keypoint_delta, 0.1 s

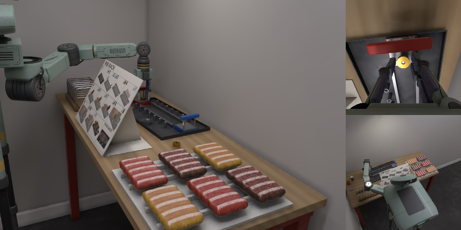R -135 465 1583, 0 100 0, 90 0 44, 35. Base. Camera 505, 2 34 94, 100 -5 0

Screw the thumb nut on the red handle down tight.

R499500500517500481484500520 B500500500
